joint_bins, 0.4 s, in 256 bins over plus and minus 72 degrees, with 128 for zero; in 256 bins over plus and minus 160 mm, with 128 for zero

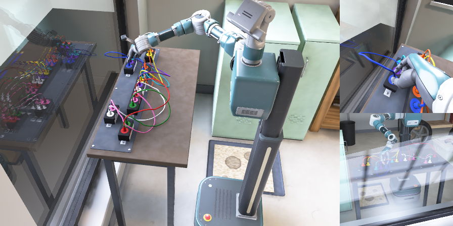R joints 90 54 -107 78 46 -68 133, 679 -421 89, 45 6 -89, 12 -99 0, 4, tips 15 33 124, 16 60 125, 6 44 74, -10 40 66, -22 39 60. Torso joints 698. Base. Camera 196 1061 1120, 12 -72 -69, -99 -16 0

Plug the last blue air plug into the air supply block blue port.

132 116 126 109 146 116 103 0 129 140 124 130 115 124 128 128 126 128 128 126 129 128 126 128 128 128 128
